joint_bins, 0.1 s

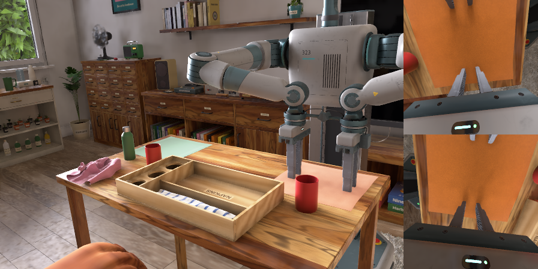R joints 89 9 -104 112 -97 77 14, 454 51 13, 0 0 -100, 100 -1 0, 30. L joints 98 46 -118 130 79 -70 -6, 456 224 13, 1 0 -100, -100 0 -1, 30. Torso joints 602. Base. Camera 1415 495 460, -73 -63 -28, -64 77 -6

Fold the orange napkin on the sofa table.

128 128 128 128 128 128 128 54 128 128 128 128 128 128 127 54 128 128 128 128
